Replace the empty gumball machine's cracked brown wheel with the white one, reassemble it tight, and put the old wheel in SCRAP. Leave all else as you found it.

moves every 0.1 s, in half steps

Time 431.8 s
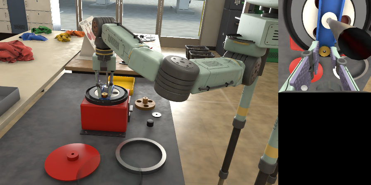C525 R473595456500600500600500509023e527551386

R499496502502412501500
R501498498500388500500e505482498
R500498500500386500500
R500498500500386500500e504478500
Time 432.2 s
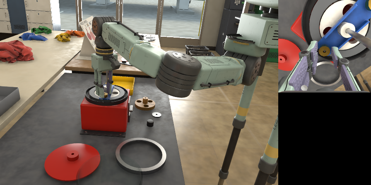C525 R473595456499600500569500572029e527548385

R500500500500388500500
R501502498500386500500e504482500
R500500500500386500500e507478498
R500500500500388500500
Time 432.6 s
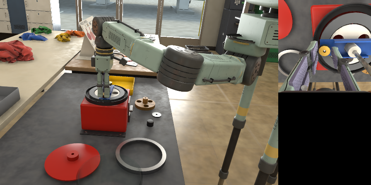C525 R473595456500600499496501600029e528544386

R500500500502388501500e506478500
R500502500502388501500
R500502500500396500486e506480500
R502502501501432498500
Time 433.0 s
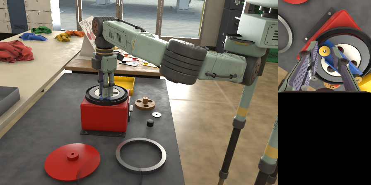C525 R473595456500600500426500568028e529540386

R500500500500482500500
R500500500500542500500
R500500500500586500500e497516497
R500500500500610500500
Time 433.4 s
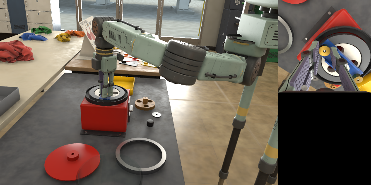C525 R473595456500600500434500575023e529541386

R500500500500612500500e497520497
R500500500500612500500
R500500500500612500500e496518500
R500500500500612500500
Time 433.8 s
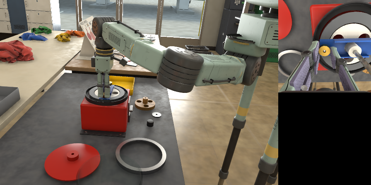C525 R473595456500600500517500598023e528545385

R500498500500612500500e496518500
R500498500500612500500
R499498502500614500500e498512499
R499498502500614500500
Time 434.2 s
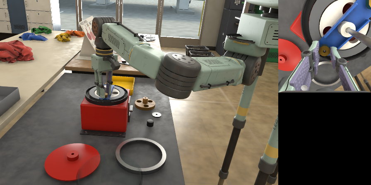C525 R473595456500600500583500556023e527549385

R499498502500606500500e497510501
R499498502500568500500
R499498502500518500510
R499498502502458501506
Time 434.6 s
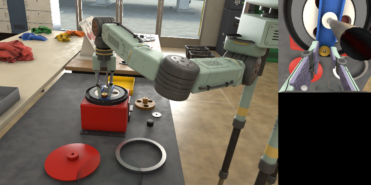C525 R473595456500600499599500511023e527551386

R499496502502412501500e502486501
R500498500500392500500
R501498498500390500500e504480500
R500500500500386500500
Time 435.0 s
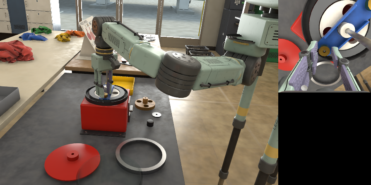C525 R473595456500600500569500572029e527548386

R500500500500388500500e504480500
R500500500500388500500
R501500498500388500500e507476498
R500500500502388501500
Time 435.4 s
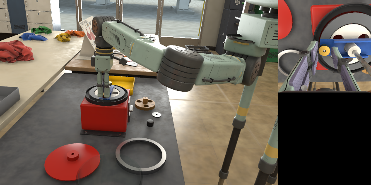C525 R473595456500600500496500600029e528544386

R500500500502388501500
R500502500500386500500e503480503
R500502500500394500486
R500502500500434500500
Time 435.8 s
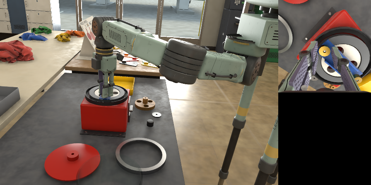C525 R473595456500600500432500574029e529540386

R502502501500484500500
R500500500500542500500e497504501
R500500500500586500500
R500500500501608498500e497520497
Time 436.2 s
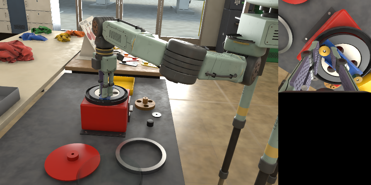C525 R473595456499600500441500580023e529541386

R500500500500614500500
R500500500500612500500e496520499
R500500500500612500490
R500500500500612500500e496516500
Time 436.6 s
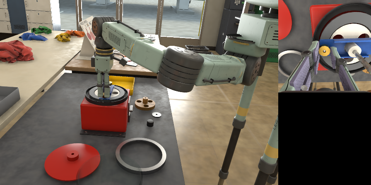C525 R473595456500600500508500600023e528546385

R500500500500612500500
R500500500500612500500e495516502
R500500500500614500500
R500500500500612500500e497512501
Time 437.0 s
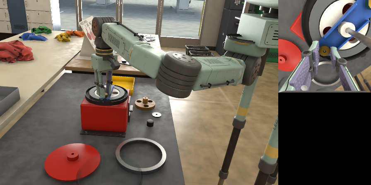C525 R473595456500600500577500564023e527549385

R500500500500606500500
R500500500500568500500
hold
hold
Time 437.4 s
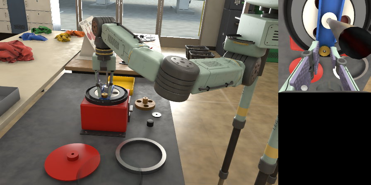C525 R473595456500600500600500508023e527551386

hold
hold
R499500502500490500510
R499498502500454500506e503488499
R499498502500414500500
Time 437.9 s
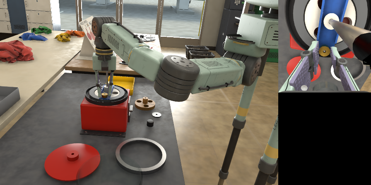C525 R473595456500600500598500522026e527550386

R501498498500392500500e505482498
R501498498500386500500
R500500500500388500500e504480500
R500500500500388500500
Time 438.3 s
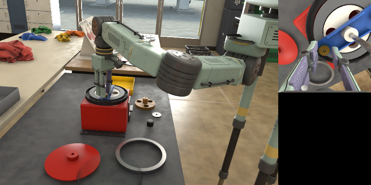C525 R473595456500600500562500578029e528547386

R500500500500388500500
R500502500500386500500e504482500
R500504500500386500500
R500502500500388500500e506476500
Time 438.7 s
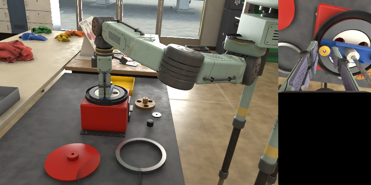C525 R473595456500600500477500597029e528543385

R500502500500388500500
R498506499500392500471
R500504500500432500500e504484501
hold
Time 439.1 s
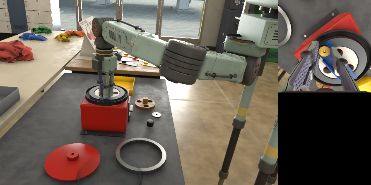C525 R473596456500600500420500560024e529540386

hold
hold
R500500500500504500500
hold
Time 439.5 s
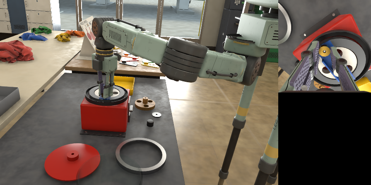C525 R473596456500600500420500560023e530539386

hold
R500500500500544500500
R500500500500588500500
R500500500500610500500e497520497
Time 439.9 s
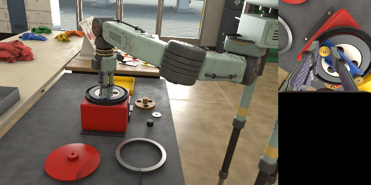C525 R473596456500600500441500581023e529542386

R500500500500612500500
R500500500500614500500
R500500500500612500500e496518500
R500500500500610500500
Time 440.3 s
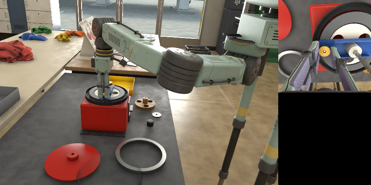C525 R473596456500600500518500598023e528546385

R500500500500612500500e495514502
R500500500500614500500
R500500500500612500500e498512499
R500500500500614500500
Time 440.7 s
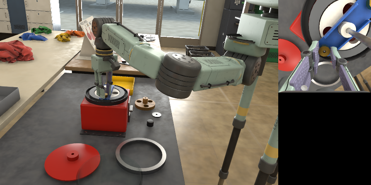C525 R473596456500600500576500564023e527549385

R499500502500608500500
R500500500500570500500
R500500500500530500500
hold
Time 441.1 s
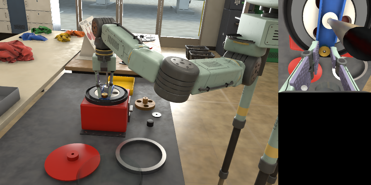C525 R473596456500600500599500510023e527552386

hold
R499498502500502500510
hold
hold
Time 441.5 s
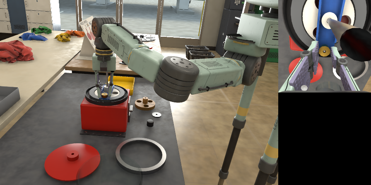C525 R473595456500600500600500509028e526552386

R500496500
R500484500e505480498
R500464500e509454499
R502436501e508434507
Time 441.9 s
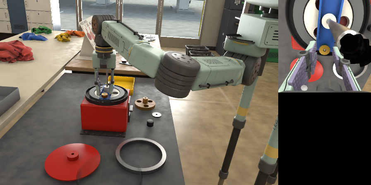C525 R473592456500600500600500509033e527547386

R500412504e506436513
R501394515e500440522
R500384528500502500500e490440537
R502392546500506500500e484444547
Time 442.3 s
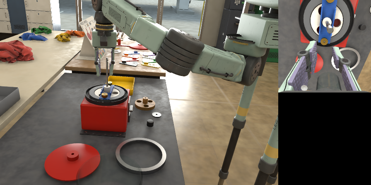C525 R473574458500600500600500509033e527534391

R503410559500512500500e478452556
R503442565500520500500e475468555
R503474565500526500500e472488549
R502514563500530500500e472508540
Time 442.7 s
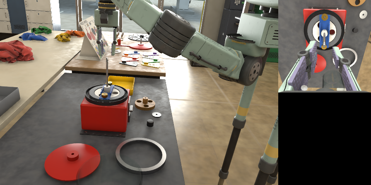C525 R474558472500600500600500495033e522527402

R501544565500534500500e469524535
R501578558500542500500e469542525
R501600552500548500500e473554515
R502608535500542500500e479560505
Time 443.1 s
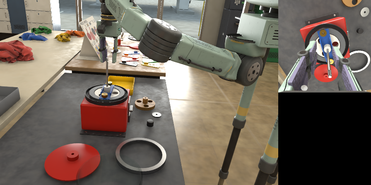C525 R474569483500600499596500471033e516535408

R501600520502532501500e486554497
R501582509502520501500
R499562502
R500542500500502500500
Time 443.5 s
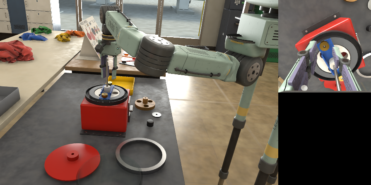C525 R474590487500600500588500452033e514544407

R500530500
R500522500
R501516498500500500467
R500508500
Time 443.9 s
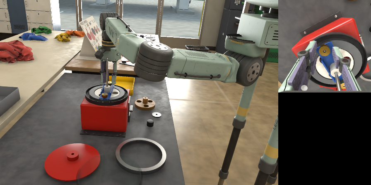C525 R474595487500600500587500451033e513547407

R500504500
hold
R500500500500506500500
R500500500500540500500e501502498
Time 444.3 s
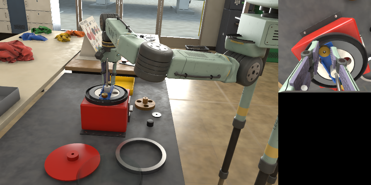C525 R474595487500600500587500451023e513548407

R500500500500580500500
R500500500500600500500e497512501
R501500503500596500500
R500500500500564500500
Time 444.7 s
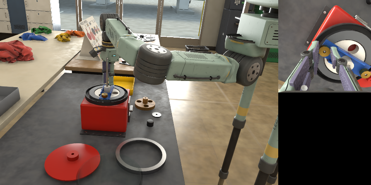C525 R474595487500600499543500410023e513550407

hold
hold
hold
R502500501502504501510
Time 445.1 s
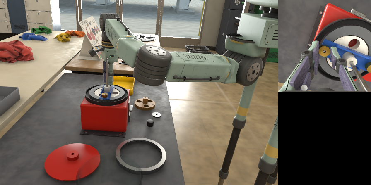C525 R474595486500600500534500406022e513550407

R502498501
R500498500500502500500
R500496500
R500488500e502486501
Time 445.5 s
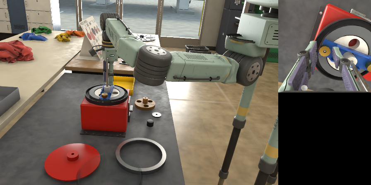C525 R474595487500600500532500405033e513550407

R501472498500500500493
R505454493e508464497
R510446485e518444488
R524452466e526450471
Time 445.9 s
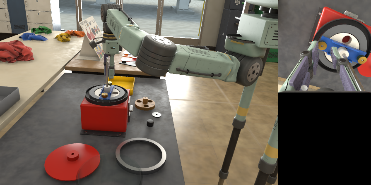C525 R475587485500600500532500405026e515543406

R538462446e537470448
R552478426e547494428
R561490408e564498411
R560500399e583480408
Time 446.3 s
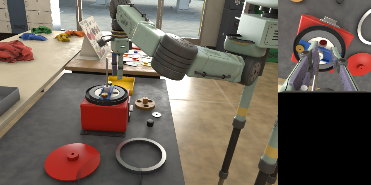C525 R486581468499600500532500405026e525539391

R549504397e587484414
R534506391499498497500e584502421
R519508383501494498500e580520430
R504508377501482498500e579522438
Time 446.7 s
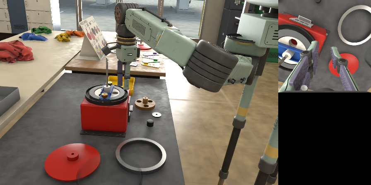C525 R493583445499600501535501406026e542539374

R494508378499468497500e575514450
R482508380498452499500e566504463
R476508379498438499500e558500471
R469506381500428500500e549498478
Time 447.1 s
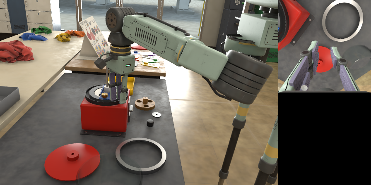C525 R489584420500600501567500426025e557541365

R467506385500424500500e541498484
R468508383498424499500e532496489
R468506383497424501500e524494492
R466506382497422501500e517494496
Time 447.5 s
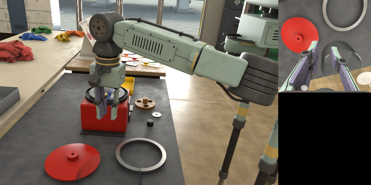C525 R482585395500600501596500472025e564541363

R466506384497424501500e507496498
R467508385498426499500e497498501
R467510385500428500500e490500503
R468516389499438502500e483504504
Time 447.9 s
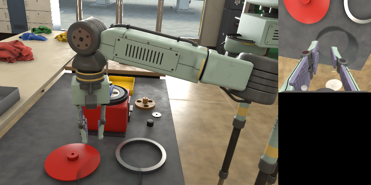C525 R475587371501600501597499524026e564540363

R468526393497448501500e476512506
R473538415497466501500e477520504
R481544439497482501500e482524502
R488544465497492501500e494522500
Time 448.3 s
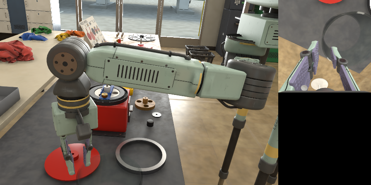C525 R470595355500600501589499545026e560544364

R494538487
R496522499
hold
hold
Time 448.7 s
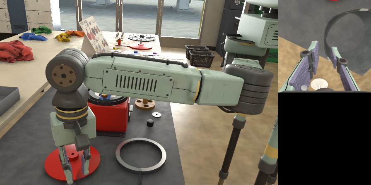C525 R470599354500600500589500546026e559546363

hold
R500510500
R500524500
R500540500
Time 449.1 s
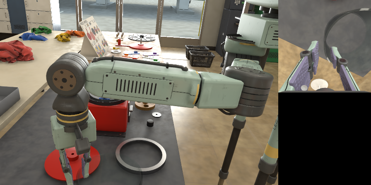C525 R470602354500600500589500545026e559548363

R500548500
R500546500
R500538500e505514498
R500526500
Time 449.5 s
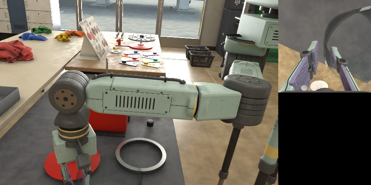C525 R470611354500600500589500545026e560552362

R500520500
R500516500
R500512500500500500474
R500506500
